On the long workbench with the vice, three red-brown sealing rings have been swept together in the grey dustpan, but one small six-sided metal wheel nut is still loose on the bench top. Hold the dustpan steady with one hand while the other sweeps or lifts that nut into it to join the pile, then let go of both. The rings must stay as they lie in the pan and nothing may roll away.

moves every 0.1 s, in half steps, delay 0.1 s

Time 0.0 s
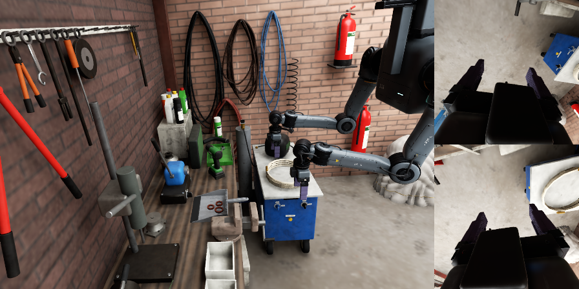C524 R568677600500600500502500600094e657632585 L577678502500600500502500600094e660633466

hold
B500499503
B500497509
B499494518
B499490528
B499487537
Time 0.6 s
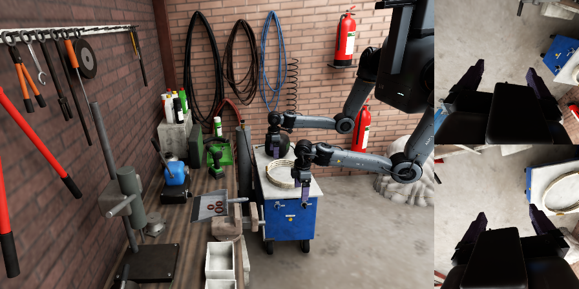C524 R565677596500600500497500600094e654632585 L578678498500600500497500600094e663633467

B499484545
B499482552
B499480559
B499477565
B499475571
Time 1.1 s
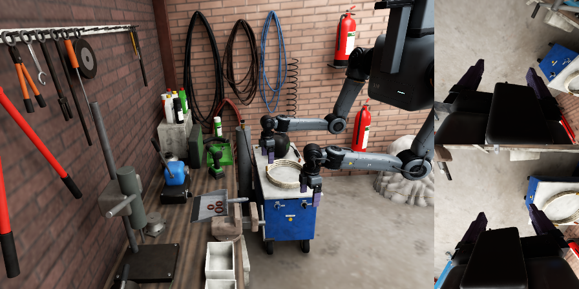C524 R553677581500600500479500598094e644632586 L584678487500600500479500598094e671633471

B499474574
B499473577
B499473579
B499472581
B499472581
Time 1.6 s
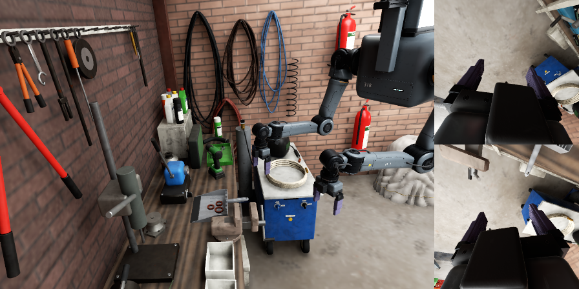C524 R540677553500600500451500587094e627632585 L597678472500600500452500587094e685633482

B499473579
B499474576
B499474573
B499476569
B499478564
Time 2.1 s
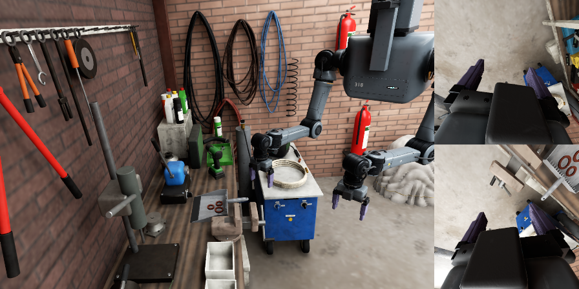C524 R537677522500600500428500570094e610632577 L615678461500600500428500570094e696633497

B499480558
B499482551
B499485543
B499488534
B499492526
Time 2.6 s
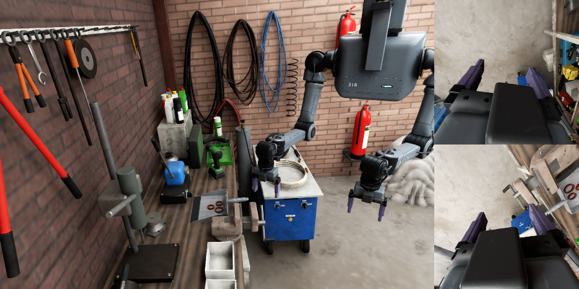C524 R539677501500600500416500554094e599632569 L628678457500600500416500554094e701633509

B499495517
B499497507
hold
hold
hold
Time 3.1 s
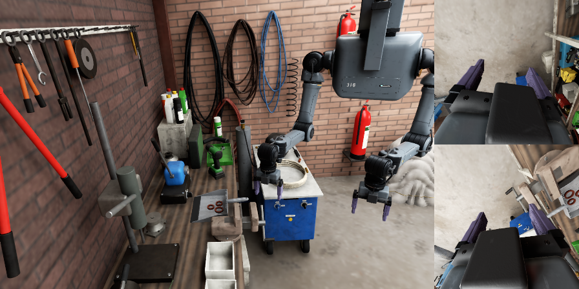C524 R540677497500600500414500550094e597632567 L630678457500600500414500551094e702633512

hold
hold
R486492520496504502460 L494484499496502502472
R470482543493508505460 L485468498494502503500
R453472565491512507460 L478452499493504505500
R444464576488514509460 L471442497489506507500
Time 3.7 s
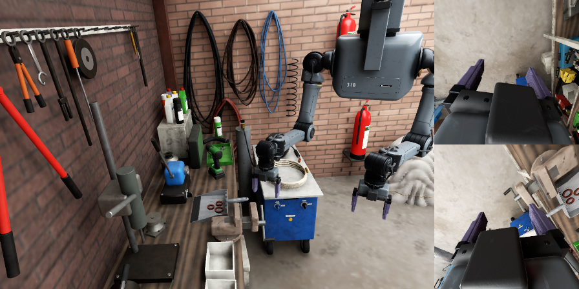C524 R537675502498600497415500553091e598633570 L629675456499600497414500551089e702633511

R440462583487516511470 L470436496488506509500
R442462584488516512500 L470436496489506507500
R440460583488516512500 L471436494489506507500
R437458584488516512500 L470436496488506509500
R439460585488516512500 L470436496488506509500
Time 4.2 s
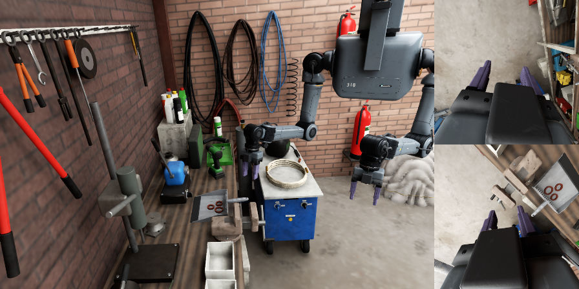C524 R519663526486598485425499566046e604635576 L620656455490598486418500557066e699631507

R440456583490514513500 L470436496489506507500
R441454581490516513500 L471436494489506507500
R440454583490516513500 L470436496488506509500
R442456584495516509500 L470436496488506509500
R442454584500516504500 L470434496489506510500
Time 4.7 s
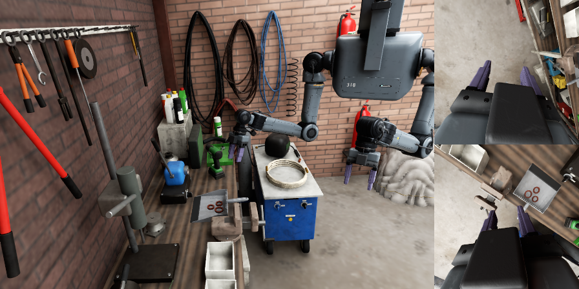C524 R504653547474594479434499575046e602634572 L613640454482596476421500561066e695629502

R441452586501516503500 L470434496489506510500
R443452585502516501500 L470436496488506509500
R443452585502516501500 L470436496488506509500
R443450585502516501500 L469436498490506508500
R446450584502516501500 L469434498490506508500
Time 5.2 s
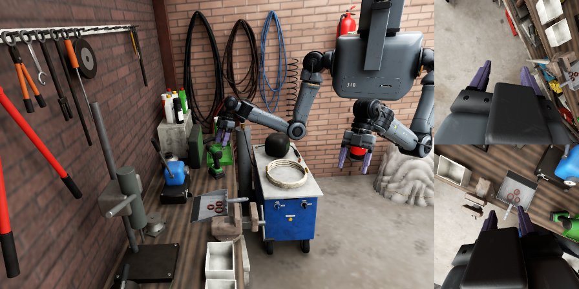C524 R489640570469593483446497584046e586630574 L605622453472590467424500565066e689625497

R444448583502516501500 L470434496489506510500
R444448583502516501500e431470550 L470434496489506510500
R446448584502516501500e436466558 L469434498489506510500
R447448583502516501500e438460554 L470434496489506510500
R447446583502516501500 L470434496488506512500
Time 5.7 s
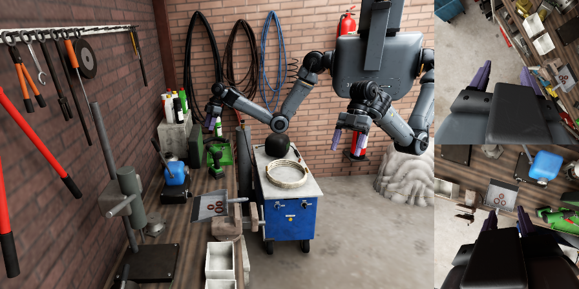C524 R473626594466593489460496591046e567622585 L596604453462584461428500569066e681619492

R445446582502516501500 L469434498488506512500
R447444583502516501500 L470434499489506510500
R447444583502516501500 L470434496491506511500
R447444583502516501500 L470434496491506511500
R446442580503516502500 L471436497489506510500
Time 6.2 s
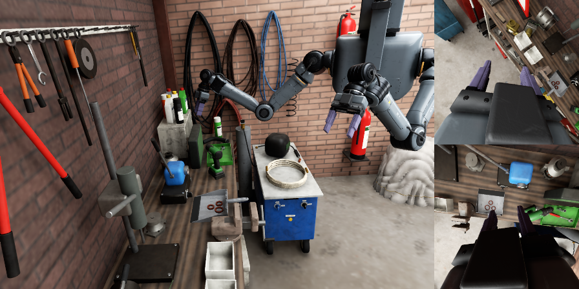C524 R459610616465593495474495596046e551608597 L588585452452575455432500574066e673612488

R446440580502516504500 L470434499489506510500
R448440581501516503500 L469434498491506511500
R450442577502516501500 L469434498491506511500
R457450565502512501500 L475444499492506509500
R466464550501510503500 L482458499495504509500
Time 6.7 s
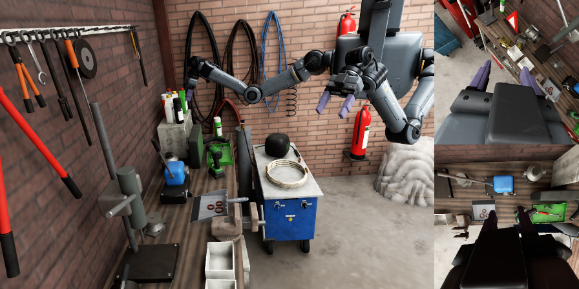C524 R444594638464593502489494599046e539586608 L579567451442566452437500577066e666603485

R481482528 L491478499497502505500
R493494508502502501500
L501500498
hold
hold
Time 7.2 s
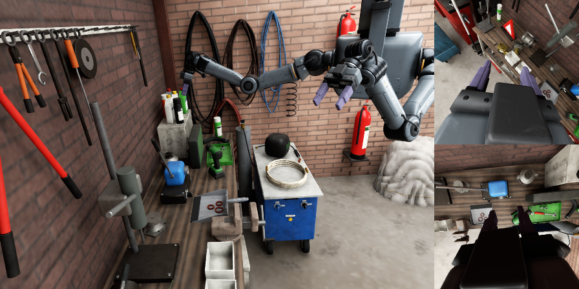C524 R440589645463593504494493600046e536576612 L577562451439562452438500579066e663601485

R500504500 L500504500
R500510500e500510500 L500510500e499510502
R500516500e500518500 L500516500e499518502
R501522498e500524500 L500522500e497524501
R500526500e500528500 L500526500e500528500
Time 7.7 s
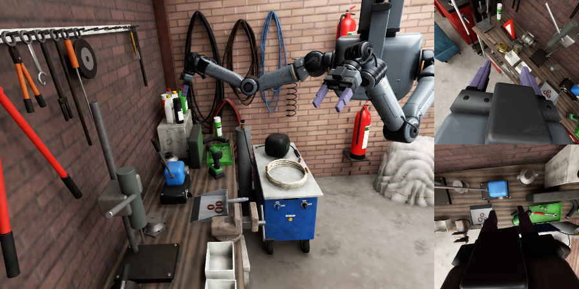C524 R440592645463593504494493600046e536578612 L577564451439562452438500579066e663603485

R500534500e500534500 L500534500e500534500
R500540500e500538500 L500540500e502540501
R500546500e501542498 L500546500e504544500
R500548500e501544498 L500548500e505546499
R500548500e501546498 L500548500e504546500
